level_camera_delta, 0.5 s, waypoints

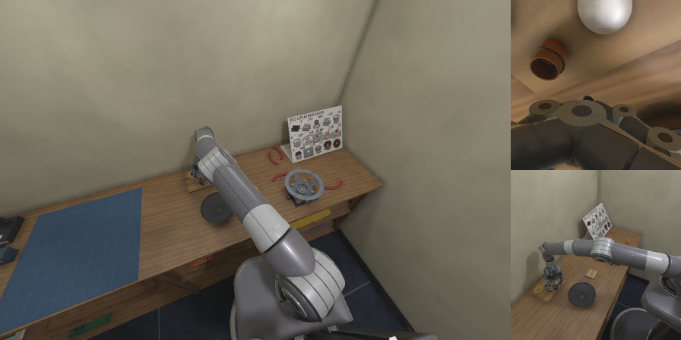R -298 803 602, -15 92 -37, 97 7 -23, 2, tips 0 -23 166, 30 -54 61, 0 2 172, -30 -55 58. Base. Camera 865, 0 75 66, 100 0 0

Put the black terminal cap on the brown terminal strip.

R689467485498464505498t500503499i500500499m500497499r500501500 B500500500
